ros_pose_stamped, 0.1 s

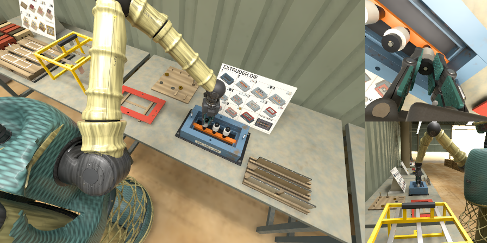R 508 -514 117, 0 0 -100, -17 99 0, 21. Base. Camera -53 -471 863, 57 9 -82, 23 -97 5
pose: {position: {x: 0.5085, y: -0.5139, z: 0.1166}, orientation: {x: 0.085, y: -0.996, z: -0.001, w: 0.000}}
gripper: {position: 0.0211}
base: {forward: 0.0000, left: 0.0000, turn_left: 0.000}

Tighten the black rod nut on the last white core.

pose: {position: {x: 0.5083, y: -0.5110, z: 0.1122}, orientation: {x: -0.143, y: -0.990, z: -0.005, w: 0.001}}
gripper: {position: 0.0000}
